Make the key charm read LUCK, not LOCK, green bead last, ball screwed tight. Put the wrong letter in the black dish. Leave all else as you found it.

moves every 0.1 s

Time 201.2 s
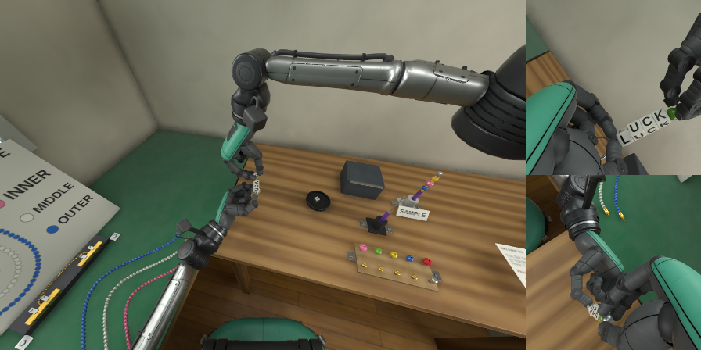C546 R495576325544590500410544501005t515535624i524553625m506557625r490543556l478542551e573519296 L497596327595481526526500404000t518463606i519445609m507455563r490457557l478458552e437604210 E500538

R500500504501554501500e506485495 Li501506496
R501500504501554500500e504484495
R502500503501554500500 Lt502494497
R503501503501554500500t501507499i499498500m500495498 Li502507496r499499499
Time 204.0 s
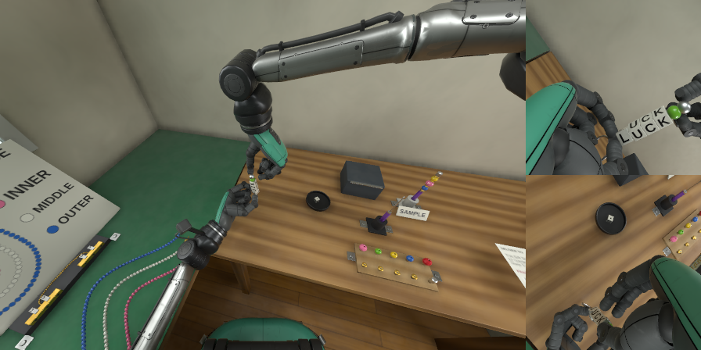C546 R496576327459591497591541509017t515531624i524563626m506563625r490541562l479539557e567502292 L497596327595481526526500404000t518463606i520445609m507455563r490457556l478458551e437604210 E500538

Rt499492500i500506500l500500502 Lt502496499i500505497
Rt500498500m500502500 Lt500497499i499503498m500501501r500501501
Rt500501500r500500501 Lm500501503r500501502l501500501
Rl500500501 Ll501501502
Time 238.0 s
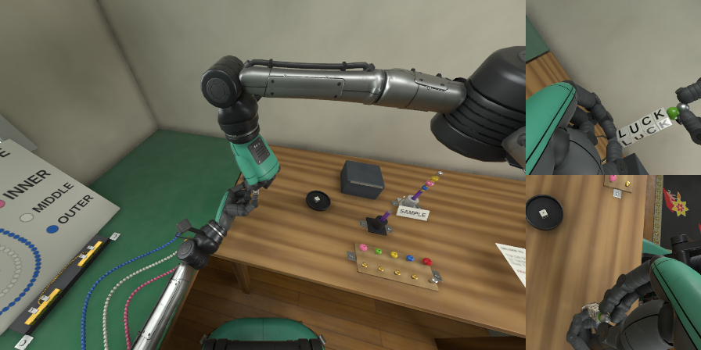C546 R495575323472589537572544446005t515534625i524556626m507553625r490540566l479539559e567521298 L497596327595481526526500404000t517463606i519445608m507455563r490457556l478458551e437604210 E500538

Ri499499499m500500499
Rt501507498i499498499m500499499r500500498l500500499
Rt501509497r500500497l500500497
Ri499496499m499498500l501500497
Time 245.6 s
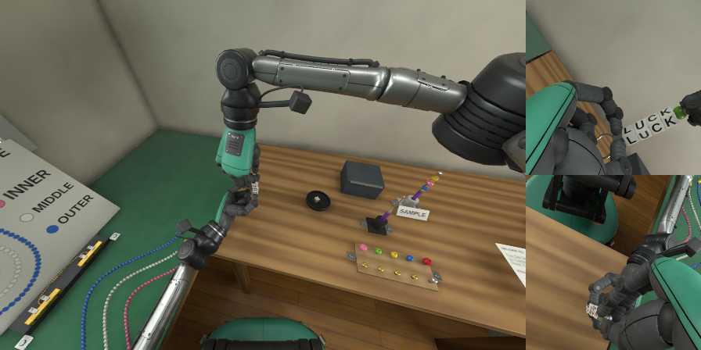C546 R495575324520588543463547420000t513538623i525552625m506555624r490542556l478542551e569522298 L497597327595481526527499404000t521464607i526445610m507455562r490457556l478458551e437604210 E500538

hold
R501503501500500500500t504509497i498495498m499496499
Rt501503499i499498499m500499499 Li502511492
R501501500t499500500i500501500m500501500r500499501
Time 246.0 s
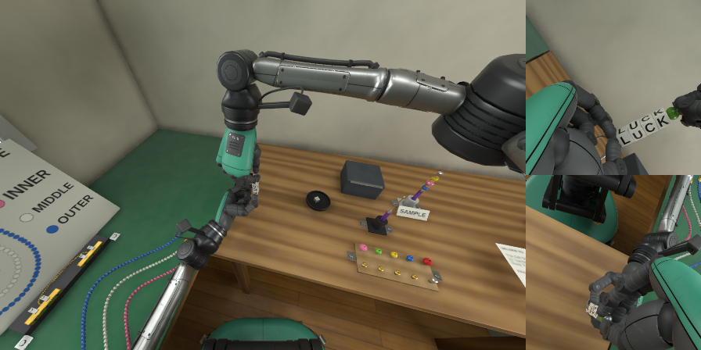C546 R495575324520588543463547420001t513537624i524552625m506555624r490542556l478542551e569523298 L497596327595481526526500404000t517463606i518445609m507455562r490457556l478458551e437604210 E500538

Rt500499500m501502500
Rt500499500i500502500m500502500
Rt501498500i500503500m500503500
Rt501495500i501508500m500507501r500500501l500499501
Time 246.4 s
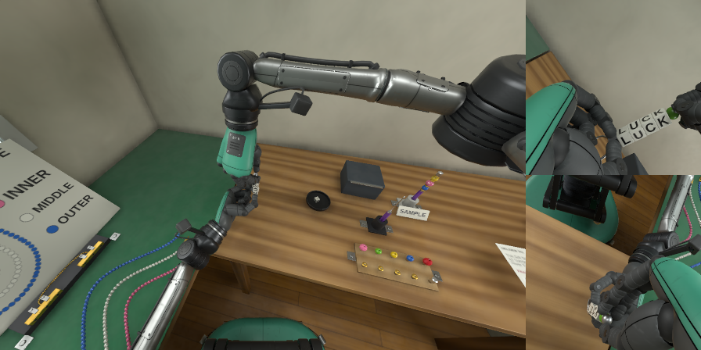C546 R495575324520588543463547420007t513534624i525555625m506558624r490541557l478542551e569523298 L497596327595481526526500404000t517463606i519445609m507455562r490457556l478458551e437604210 E500538

Rt502488500i500515500m500512501r500499502
Rt502487500i499513500r500499506l501498505 Lt502495498i502508494
Rt501492500r500499505l501499503 Lt501497499i501506496
Rt501500500i499502500l501499506 Lm500500501
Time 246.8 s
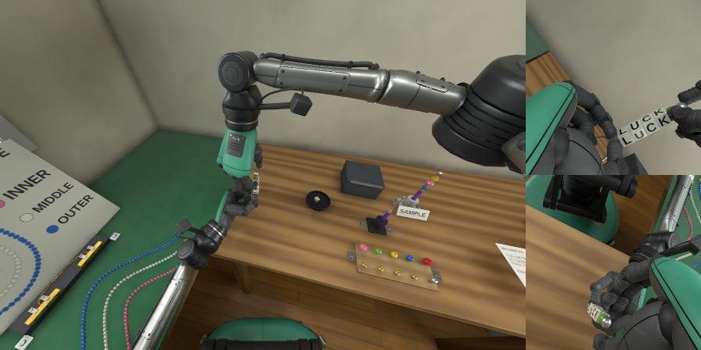C546 R495576324520588543463547420032t515522624i524569625m506569625r490540562l479540555e569523298 L497596327595481526526500404000t518463606i519445609m507455562r490457556l478458551e437604210 E500538

Rt500503500r500500502
Rr500500502l500499504
Rr500500502
Rr500500502
R500497499r500500502
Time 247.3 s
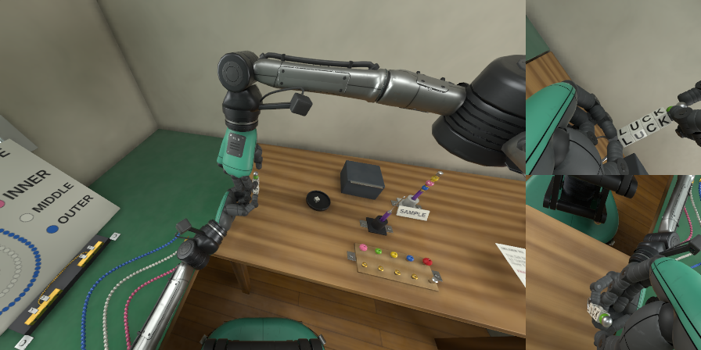C546 R495576324520588543463547420029t515525624i524569625m506569625r490540565l478539560e569523298 L497596327595481526526500404000t518463606i519445609m507455563r490457556l478458551e437604210 E500538

R500494499
R499491499
R499491500
R500494500
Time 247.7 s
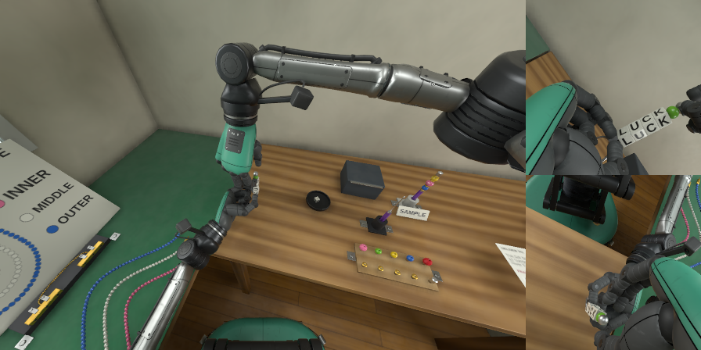C546 R495573324520588543463547420029t515525624i524569625m506569625r490540566l478539560e569522298 L497596327595481526526500404000t518463606i519445609m507455563r490457556l478458551e437604210 E500538

hold
hold
hold
R500505502499500501500t500504500i500496500m500496500
R501510505497500502500
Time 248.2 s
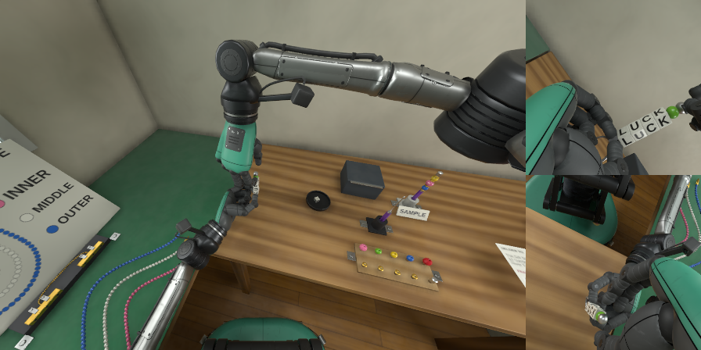C546 R495573324519588543463547420027t515526624i524568625m506568625r490540566l478539560e569522298 L497596327595481526526500404000t518463606i519445609m507455563r490457556l478458551e437604210 E500538

R501509504t500504500i500496500m500496500e501503500
R501505502t500504500i500496500m500496500
Ri500496500m500496500
Rt500503500i500496500m500496500
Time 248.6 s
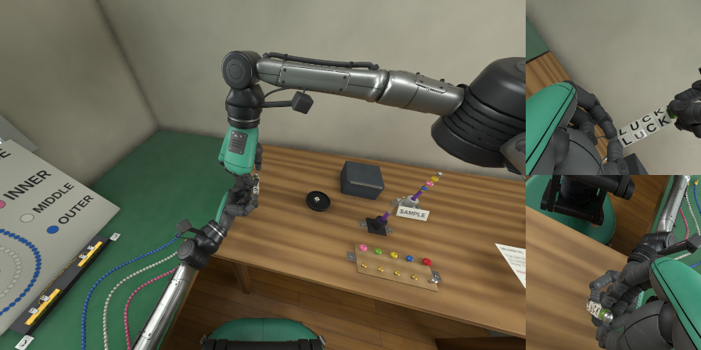C546 R496576326518590541463545419016t515531624i524562625m506562625r490540566l478539560e569523298 L497596327595481526526500404000t518463606i519445609m507455563r490457556l478458551e437604210 E500538

Rt500503500i500496500m500496500
Rt500504500i500496500m500496500
Rt500504500i500496500m500495500
Rt500504500i500495500m500495500
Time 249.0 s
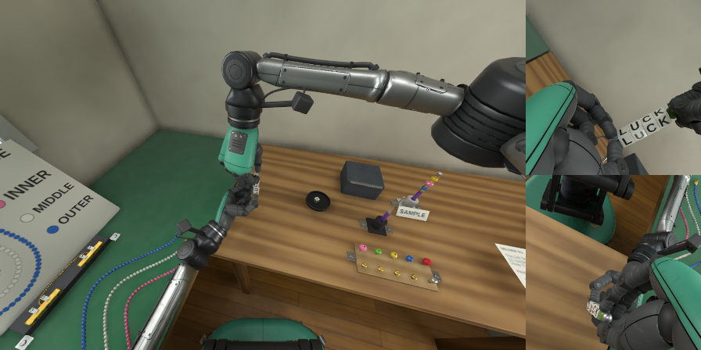C546 R496576326518590541463545419008t515534624i524558625m506558625r490540566l478539560e569523298 L497596327595481526526500404000t518463606i519445609m507455563r490457556l478458551e437604210 E500538

Rt500499500i500495500m500495500
Ri499500500m500494500
Rt500504499i499498499m500499499
Rt500511497i499497498m500499498r500500498l501501498
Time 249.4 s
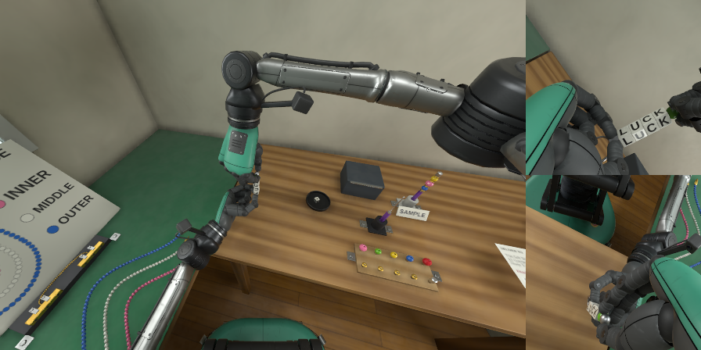C546 R496576326518590541463545419006t515533625i524556626m506553626r490540566l478539560e569523298 L497596327595481526526500404000t518463606i519445609m507455563r490457556l478458551e437604210 E500538

Ri499495499r500500497
Rt501507498i499496499r500500497l501500497
Rt501504499r500500497l500500497
Ri499495498r500500497
